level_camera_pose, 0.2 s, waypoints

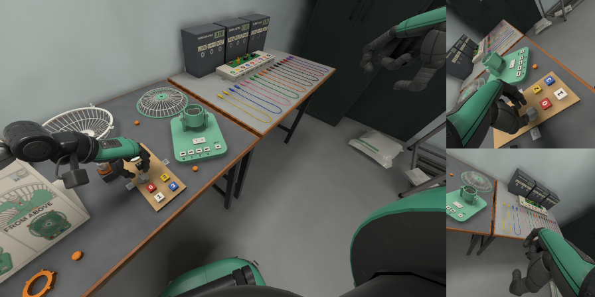R 316 141 306, 0 100 1, -31 -1 95, 32, tips 15 15 109, 15 80 109, 6 44 74, -10 40 66, -21 39 60. L -228 404 250, 0 100 0, -68 0 -73, 18, tips 15 -30 124, 23 -64 126, 6 -63 125, -10 -40 66, -21 -39 60. Base. Camera 468, 3 76 65, 100 -5 0
R579535327500600501469499595032t500500500i500500500m500500500r500500500l500500500 L443601312500600500432500427018t500500500i500500500m500500500r500500500l500500500 B500500500

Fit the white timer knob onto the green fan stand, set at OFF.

R579535327500600501469500595032t501500500i500501500m500499499 L443604313501600500431501427018r500500501l500500501
